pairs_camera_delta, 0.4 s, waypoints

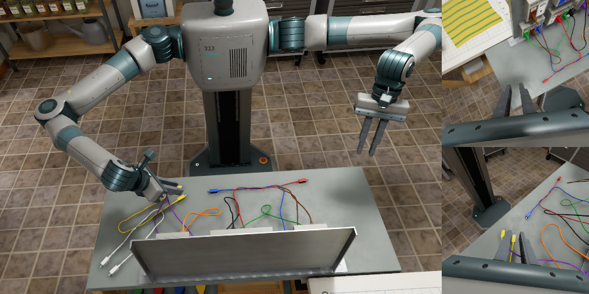R -148 138 1098, 49 23 84, 61 59 -53, 22. L 429 9 977, -5 84 55, -95 -20 23, 22. Base. Camera 1002, -5 -64 -77

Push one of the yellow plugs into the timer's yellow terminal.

R: position x=+3 y=+38 z=+48 rotation rx=-0.4 ry=-0.1 rz=+0.1 | L: position x=-1 y=+0 z=+0
